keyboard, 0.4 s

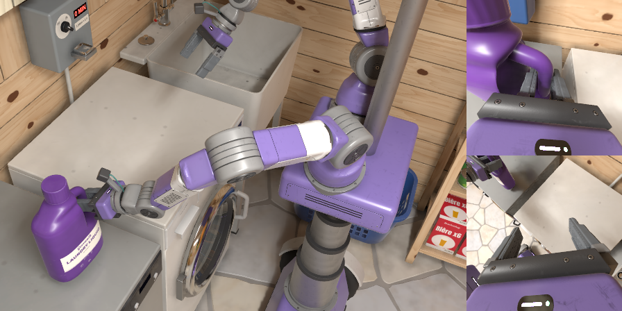R -51 853 1257, -57 77 -30, -47 0 88, 94. L -315 1027 887, -88 38 28, 34 9 94, 30. Camera 1206, 5 69 72, 100 -7 0

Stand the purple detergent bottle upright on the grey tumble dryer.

L> f21 i1 j1 x30
